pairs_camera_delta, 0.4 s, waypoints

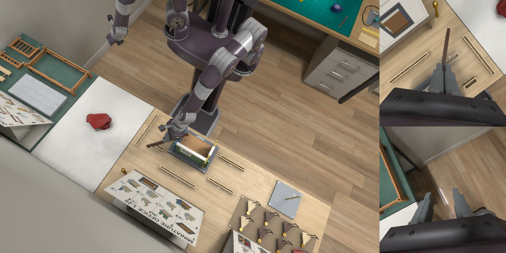R -441 -498 1362, -43 -6 90, 74 -59 32, 43. L -117 64 1177, -48 51 72, -24 -86 45, 6. Base. Camera 1329, 9 -37 -92

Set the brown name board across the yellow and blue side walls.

R: position x=+1 y=+0 z=+0 grip=+1 | L: position x=+102 y=-3 z=-5 rotation rx=+1.1 ry=+7.7 rz=+23.9 grip=-6
